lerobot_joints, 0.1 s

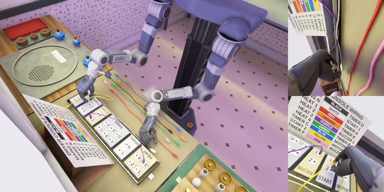R joints -2 34 3 81 5 -72 2, 628 -174 103, 9 13 -99, 100 -2 9, 1, tips 15 35 124, 16 57 125, 6 44 65, -11 42 58, -22 41 53. L joints -1 10 -27 85 -55 -69 8, 527 215 32, 17 80 -57, -98 19 -3, 11, tips 15 -29 125, 15 -65 126, 7 -44 75, -10 -40 66, -21 -39 59. Torso joints 575. Base. Camera 883 437 920, -47 -41 -78, -71 70 7
{"right_j1.pos": -1.6, "right_j2.pos": 33.6, "right_j3.pos": 3.0, "right_j4.pos": 80.9, "right_j5.pos": 4.8, "right_j6.pos": -72.3, "right_j7.pos": 2.3, "right_grip.pos": 1, "right_thumb_x.pos": 14.9, "right_thumb_y.pos": 35.2, "right_thumb_z.pos": 124.2, "right_index_x.pos": 15.9, "right_index_y.pos": 57.4, "right_index_z.pos": 125.4, "right_middle_x.pos": 6.4, "right_middle_y.pos": 44.4, "right_middle_z.pos": 64.8, "right_ring_x.pos": -10.5, "right_ring_y.pos": 42.1, "right_ring_z.pos": 57.5, "right_little_x.pos": -21.9, "right_little_y.pos": 41.3, "right_little_z.pos": 52.7, "left_j1.pos": -0.6, "left_j2.pos": 10.3, "left_j3.pos": -27.0, "left_j4.pos": 85.3, "left_j5.pos": -55.1, "left_j6.pos": -68.6, "left_j7.pos": 8.0, "left_grip.pos": 11, "left_thumb_x.pos": 14.6, "left_thumb_y.pos": -28.6, "left_thumb_z.pos": 124.6, "left_index_x.pos": 14.9, "left_index_y.pos": -64.8, "left_index_z.pos": 126.0, "left_middle_x.pos": 6.6, "left_middle_y.pos": -43.8, "left_middle_z.pos": 74.6, "left_ring_x.pos": -9.6, "left_ring_y.pos": -40.2, "left_ring_z.pos": 65.7, "left_little_x.pos": -21.3, "left_little_y.pos": -39.4, "left_little_z.pos": 59.2, "t1.pos": 574.9, "forward.pos": 0.0, "left.pos": 0.0, "turn_left.pos": 0.0}

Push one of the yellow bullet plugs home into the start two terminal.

{"right_j1.pos": -1.1, "right_j2.pos": 31.3, "right_j3.pos": 6.1, "right_j4.pos": 82.4, "right_j5.pos": 8.3, "right_j6.pos": -70.0, "right_j7.pos": 6.1, "right_grip.pos": 0, "right_thumb_x.pos": 15.9, "right_thumb_y.pos": 42.1, "right_thumb_z.pos": 122.2, "right_index_x.pos": 16.9, "right_index_y.pos": 51.2, "right_index_z.pos": 123.5, "right_middle_x.pos": 6.4, "right_middle_y.pos": 44.3, "right_middle_z.pos": 65.1, "right_ring_x.pos": -10.2, "right_ring_y.pos": 42.0, "right_ring_z.pos": 57.8, "right_little_x.pos": -21.5, "right_little_y.pos": 40.9, "right_little_z.pos": 52.9, "left_j1.pos": -0.6, "left_j2.pos": 10.3, "left_j3.pos": -27.0, "left_j4.pos": 85.3, "left_j5.pos": -55.1, "left_j6.pos": -68.6, "left_j7.pos": 8.0, "left_grip.pos": 11, "left_thumb_x.pos": 14.3, "left_thumb_y.pos": -28.3, "left_thumb_z.pos": 124.4, "left_index_x.pos": 14.5, "left_index_y.pos": -64.6, "left_index_z.pos": 125.9, "left_middle_x.pos": 6.5, "left_middle_y.pos": -43.8, "left_middle_z.pos": 74.7, "left_ring_x.pos": -9.6, "left_ring_y.pos": -40.4, "left_ring_z.pos": 65.7, "left_little_x.pos": -20.7, "left_little_y.pos": -39.6, "left_little_z.pos": 59.4, "t1.pos": 574.9, "forward.pos": 0.0, "left.pos": 0.1, "turn_left.pos": 0.0}
